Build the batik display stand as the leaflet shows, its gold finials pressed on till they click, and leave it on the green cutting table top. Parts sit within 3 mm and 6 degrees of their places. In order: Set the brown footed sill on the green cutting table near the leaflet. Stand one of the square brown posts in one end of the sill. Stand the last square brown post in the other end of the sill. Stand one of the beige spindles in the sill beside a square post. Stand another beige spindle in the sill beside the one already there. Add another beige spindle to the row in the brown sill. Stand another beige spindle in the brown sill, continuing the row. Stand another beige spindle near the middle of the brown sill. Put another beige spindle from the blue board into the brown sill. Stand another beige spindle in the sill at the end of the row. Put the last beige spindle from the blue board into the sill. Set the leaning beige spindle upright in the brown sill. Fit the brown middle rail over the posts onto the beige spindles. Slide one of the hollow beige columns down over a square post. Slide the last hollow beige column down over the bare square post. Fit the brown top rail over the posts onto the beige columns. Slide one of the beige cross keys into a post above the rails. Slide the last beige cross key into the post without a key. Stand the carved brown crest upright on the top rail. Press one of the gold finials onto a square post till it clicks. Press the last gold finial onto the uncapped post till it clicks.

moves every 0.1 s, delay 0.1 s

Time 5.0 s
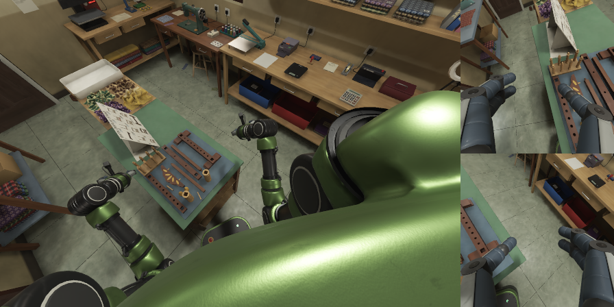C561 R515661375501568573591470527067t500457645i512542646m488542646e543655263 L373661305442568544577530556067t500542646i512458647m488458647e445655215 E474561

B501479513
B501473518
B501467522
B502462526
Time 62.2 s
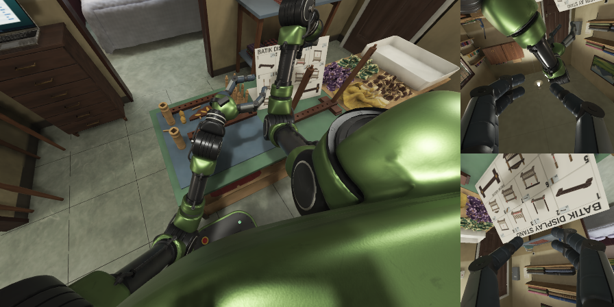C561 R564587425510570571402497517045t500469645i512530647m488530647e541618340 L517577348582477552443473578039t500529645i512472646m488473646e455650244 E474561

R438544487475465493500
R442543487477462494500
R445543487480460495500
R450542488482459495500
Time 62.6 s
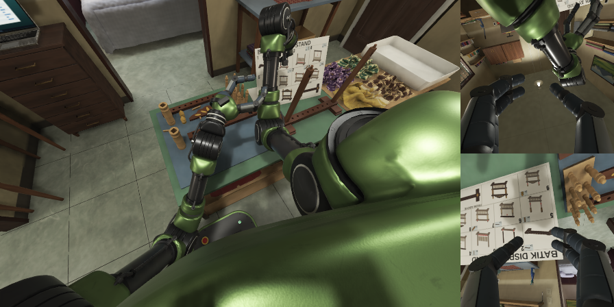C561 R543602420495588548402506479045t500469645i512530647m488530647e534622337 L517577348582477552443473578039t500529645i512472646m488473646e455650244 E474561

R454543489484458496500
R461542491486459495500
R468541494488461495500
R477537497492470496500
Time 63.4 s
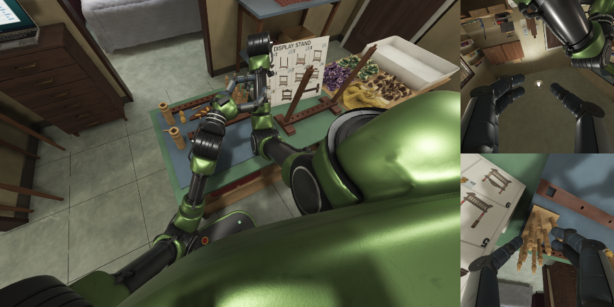C561 R521627416483598512444500417045t500469645i512530647m488530647e531629330 L517577348582477552443473578039t500529645i512472646m488473646e455650244 E474561

hold
hold
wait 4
R498504499t500505500i500494500m500495500
R497509499500501500500
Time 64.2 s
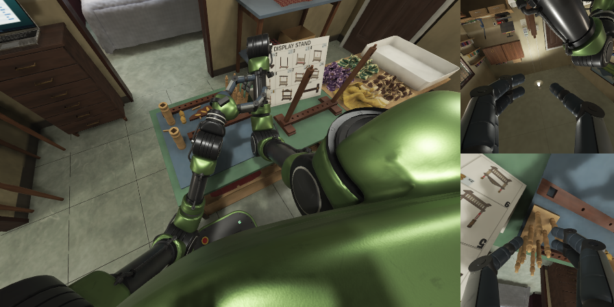C561 R521628416483598512445500416045t500469645i512530647m488530647e531629329 L517577348582477552443473578039t500529645i512472646m488473646e455650244 E474561

R496516500t500505500i500494500m500495500
R495519501t500505500i500494500m500495500
R495519501t500505500i500494500m500495500
R496517500t500505500i500494500m500495500
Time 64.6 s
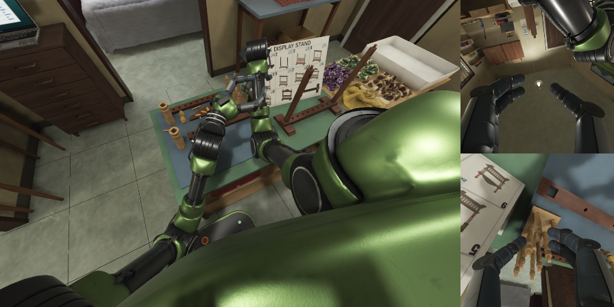C561 R520633416483598511445500417032t500474645i512524647m488525647e531631328 L517577348582477552443473578039t500529645i512472646m488473646e455650244 E474561

R497513500t500505500i500494500m500495500
R498509500t500505500i500494500m500495500
R498505500t500505500i500494500m500494500
Rt500505500i500494500m500494500
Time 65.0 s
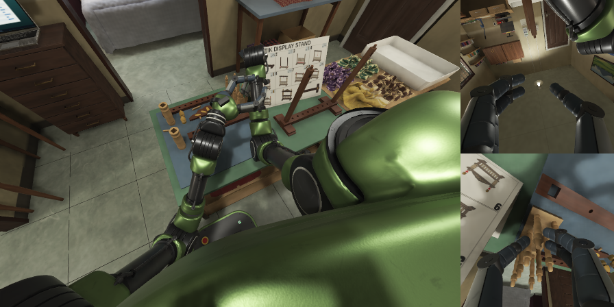C561 R519638417483598511445500417019t500481645i512516647m488519647e531632326 L517577348582477552443473578039t500529645i512472646m488473646e455650244 E474561

Rt500505500i500494500m500494500
Rt500505500i500494500m500494500
Rt500501500i500497500m500494500
Rt500503498i500497498m500497498
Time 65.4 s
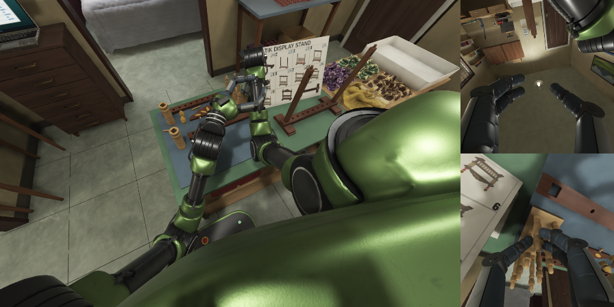C561 R519639417483598512445500417009t500486646i512511647m488513647e531632325 L517577348582477552443473578039t500529645i512472646m488473646e455650244 E474561

Rt500509496i500493497m500494497
Rt500514494i500491496m500492496
Ri500491496m500491496
Ri500490496m500490496
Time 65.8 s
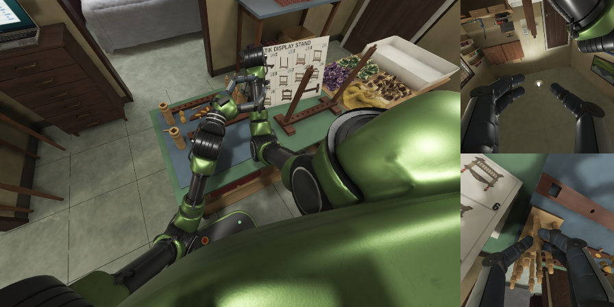C561 R519639417483598512445500417006t500487645i512509647m488511647e531632325 L517577348582477552443473578039t500529645i512472646m488473646e455650244 E474561

R500493498
R500484499
R501473498500499502500
R503465498499497503500
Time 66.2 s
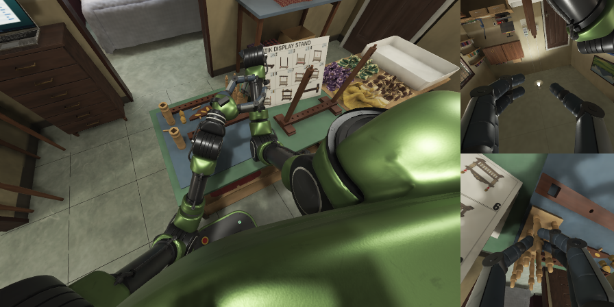C561 R519637417483598511445500417006t500487645i512509647m488511647e531632326 L517577348582477552443473578039t500529645i512472646m488473646e455650244 E474561

R512457496499494505500
R525448495500493506500
R540443494502493506500
R551443493504495504500 L500499498
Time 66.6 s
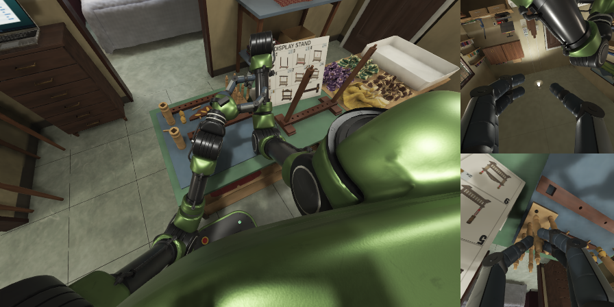C561 R522625416478597510449497414005t500487645i512509647m488511647e534627332 L517577348582477552443473578039t500529645i512472646m488473646e455650244 E474561

R559446494506499501500
R563450495508503498500
R566454496510508497500
R569459495513513497500
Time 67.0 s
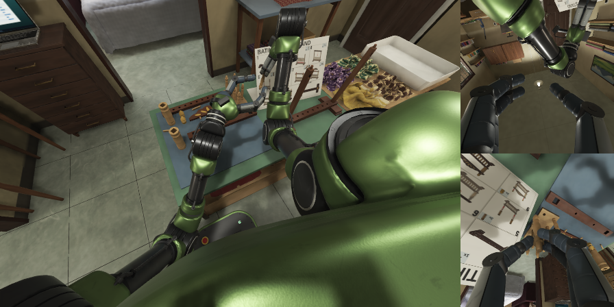C561 R540607415475596515451501413005t500487645i512509647m488511647e544621338 L517577348582477552443473578039t500529645i512472646m488473646e455650244 E474561

R572466493514520500500
R575474491514528504500
R577484490512534508500
R577496490508537512500
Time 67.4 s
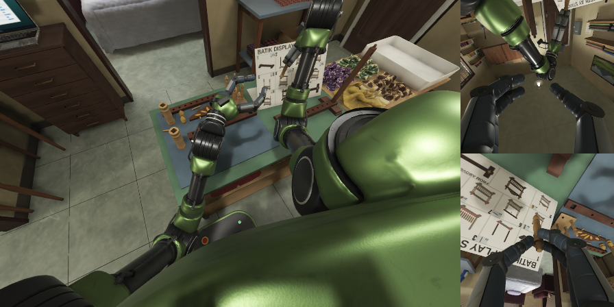C561 R563595415480592533435513425005t500487645i512509647m488511647e555619338 L517577348582477552443473578039t500529645i512472646m488473646e455650244 E474561

R577507491504539513500
R576517493499539514500
R574525494495539512500
R572531496491539511500
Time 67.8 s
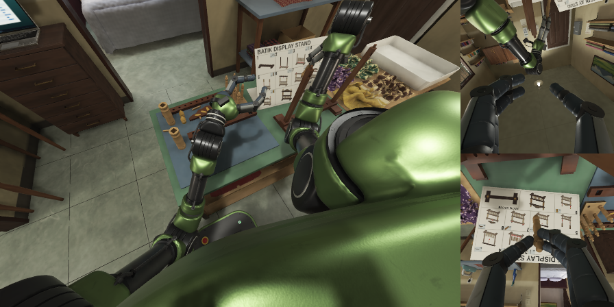C561 R588596413484587546409505459005t500487645i512509647m488511647e566620335 L517577348582477552443473578039t500529645i512472646m488473646e455650244 E474561

R570535498489538509500
R569538499487538508500
R567541501486536506500
R564542503484533504500
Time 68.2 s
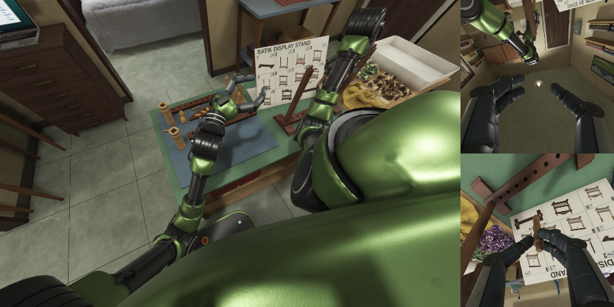C561 R612607412492591541400491502005t500487645i512509647m488511647e573616334 L516577348582477552443473578039t500529645i512472646m488473646e455650244 E474561

R556542506483526502500
R544539509483518501500
R529535508486510500500
R516529506490504500500
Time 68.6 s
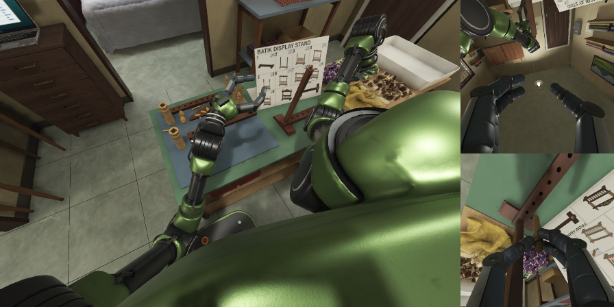C561 R632622414499597525407490535005t500487645i512509647m488511647e580606339 L516577348582477552443473578039t500529645i512472646m488473646e454650244 E474561

R506522503
hold
hold
hold
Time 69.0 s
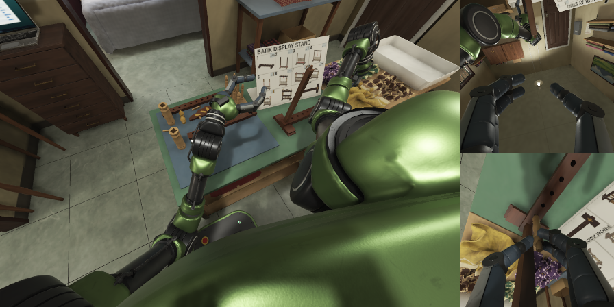C561 R636630416500599516408494539005t500487645i512509647m488511647e581600341 L516577348582477552443473578039t500529645i512472646m488473646e454650244 E474561

hold
hold
R499500499
R500501500
R500503501
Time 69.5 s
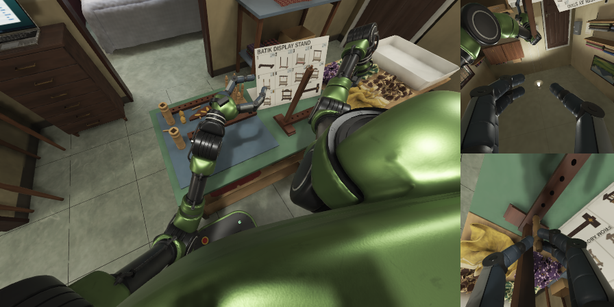C561 R636631416500599516408494539005t500487645i512509647m488511647e581600341 L516577348582477552443473578039t500529645i512472646m488473646e454650244 E474561

R500504500
R500505499
R499505499
R499505498
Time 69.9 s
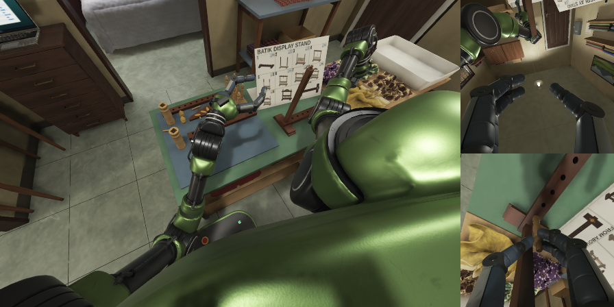C561 R636632417500599516408494539005t500487645i512509647m488511647e581600341 L516577348582477552443473578039t500529645i512472646m488473646e454650244 E474561

R498505498501500499500
R498505497501500498500
R498505497502500498500
R498504497502500498500
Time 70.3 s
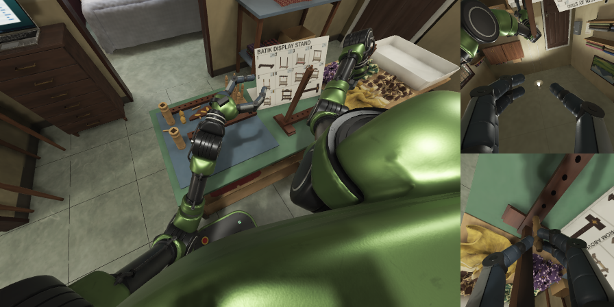C561 R636635416501599517408494539005t500487645i512508647m488511647e581602340 L516577348582477552443473578039t500529645i512472646m488473646e454650244 E474561

R498505497
R498504497501500498500i500491496m500489495
hold
hold
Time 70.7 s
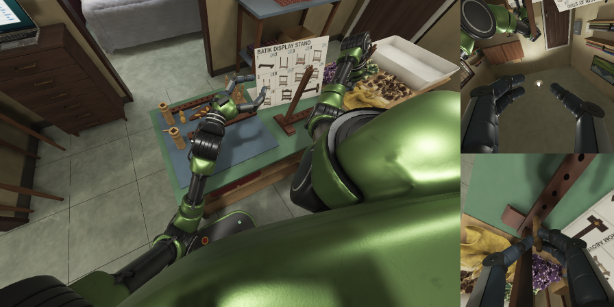C561 R635636416503598518408496539005t500487645i512508646m488511646e580605339 L516577348582477552443473578039t500529645i512472646m488473646e454650244 E474561

hold
hold
R500499499t500506498i500496498m500495498 L489499504501498500500
Rt500499500i500500501m500499500 L477499509501495500500
R499498499t500498500i500501500m500501500 L460499517500492500500
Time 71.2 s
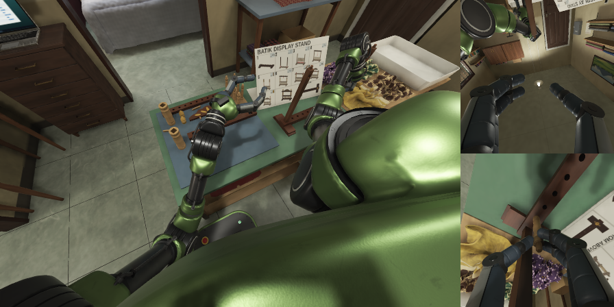C561 R635636416503598518408496539006t500487645i512509646m488511646e579606339 L516577348582477552443473578039t500529645i512472646m488473646e454650244 E474561

R499496498t500497500i500503500m500502500 L451500521500490500500
R499486496t500497500i500504500m500504500 L452500520500490500500
R499475494t500492500i500512500m500508500 L460499516500491500500
R497463490502499499500t500485500i500518500m500516500 L475499509
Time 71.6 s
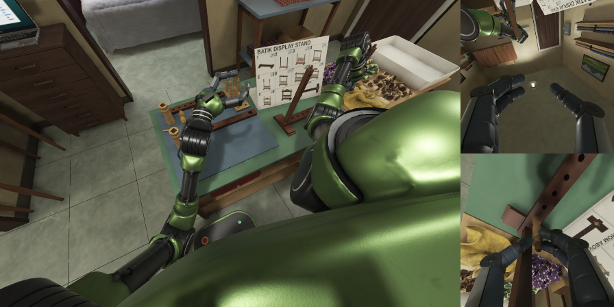C561 R635635416503598518408496539012t500484645i512511647m488514647e579606339 L502577355577477560436473572039t500529645i512472646m488473646e451650245 E474561

R492457488504496498500i500516500
R480450485508488496500t500492500
R465446484511480495500
R450445486513472494500m500502500 L499499499
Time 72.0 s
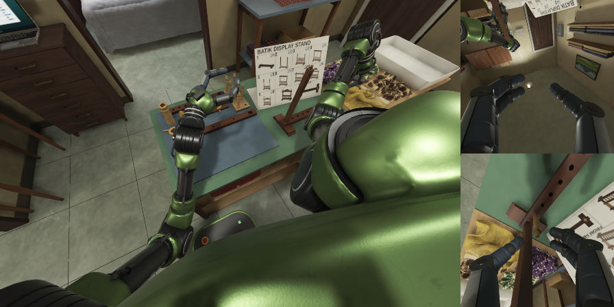C561 R633623413504597522406496535042t500470645i512529647m488528647e579607338 L496577357574477564432473569039t500529645i512472646m488473646e450650245 E474561

R440447488513467494500
R433452493512465492500
R429456496512466491500
R426460500510468489500
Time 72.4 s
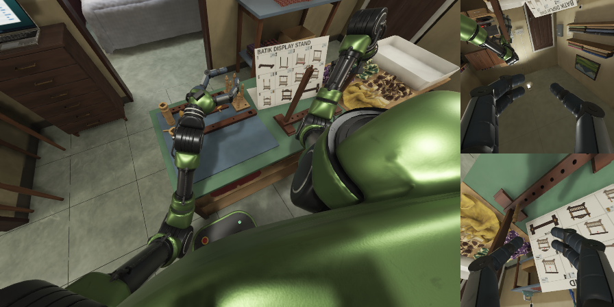C561 R616606409501593537400501502044t500469645i512530647m488530647e573616335 L496577358574477564432473568039t500529645i512472646m488473646e450650245 E474561

R424464504507471487500
R421471509502475486500
R420478514497479486500
R419487518492485488500
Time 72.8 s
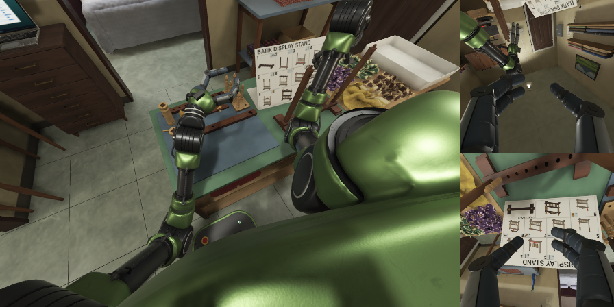C561 R591594411500589545406516469044t500469645i512530647m488530647e562620336 L496577358574477564432473568039t500529645i512472646m488473646e450650246 E474561

R419495520490491491500
R418506520491496494500
R419513517493500497500
R420521514496501498500
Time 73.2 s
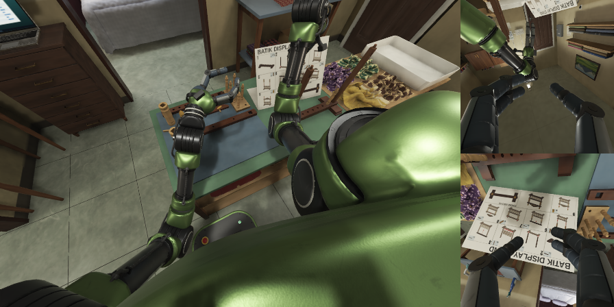C561 R565591417505593537414523455044t500469645i512530647m488530647e545616341 L496577358574477564432473568039t500529645i512472646m488473646e451650245 E474561

R421525512496499497500
R423530511495495496500
R424534511493489495500
R428539512489482494500
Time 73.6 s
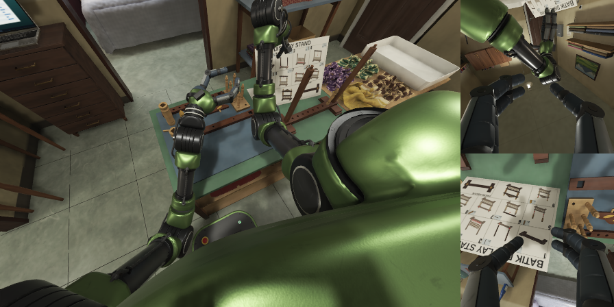C561 R540599421508594532415523453044t500469645i512530647m488530647e529616340 L496577358574477564432473568039t500529645i512472646m488473646e451650245 E474561

R434544513485475495500
R449548515480471499500
R465549515478471503500
R483545511481478506500
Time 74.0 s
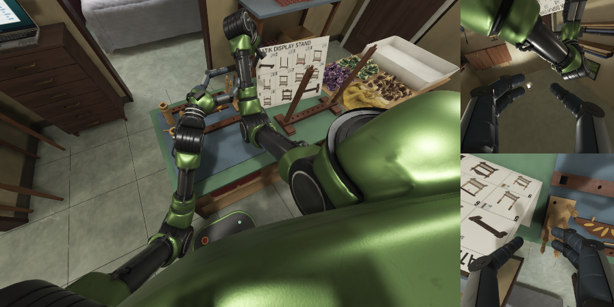C561 R518613425508598519430519431044t500469645i512530647m488530647e520616338 L496577358574477564432473568039t500529645i512472646m488473646e451650246 E474561

R494537506486487506500
R500523502492494505500
R501511500
hold
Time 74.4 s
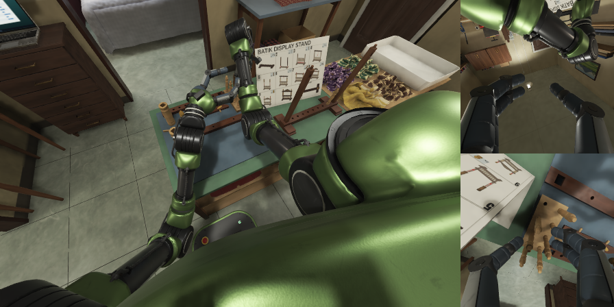C561 R513627428501600501444501417044t500469645i512530647m488530647e522614340 L496577358574477564432473568039t500529645i512472646m488473646e451650245 E474561

hold
hold
hold
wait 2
L500499498
